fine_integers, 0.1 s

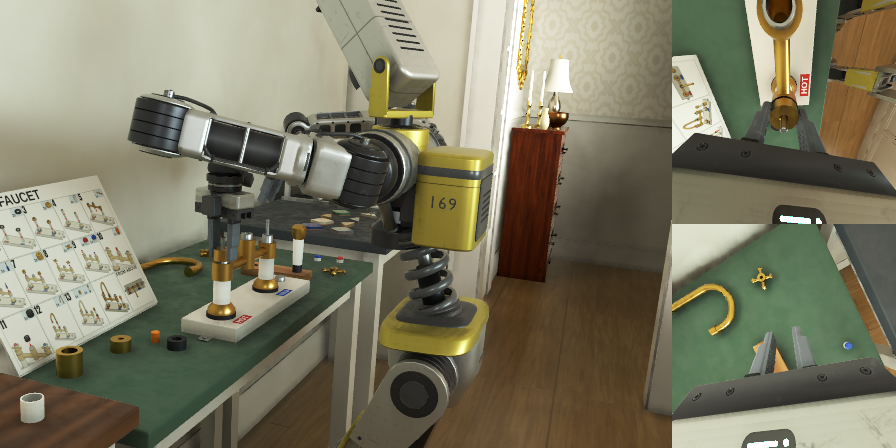R 488 -400 184, 41 -11 -91, -26 -97 0, 24. L 350 84 158, 0 0 -100, -97 26 0, 35. Base. Camera -290 1269 502, 32 -92 -20, -94 -34 6
48849,-39973,18362,29855,-3957,6577,2382,34982,8389,15815,19104,-24921,26,3540,0,0,0

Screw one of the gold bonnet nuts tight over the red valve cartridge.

48853,-39999,18301,29857,-3959,6573,2382,35017,8251,15815,12128,-28960,19,2512,-14,7,0
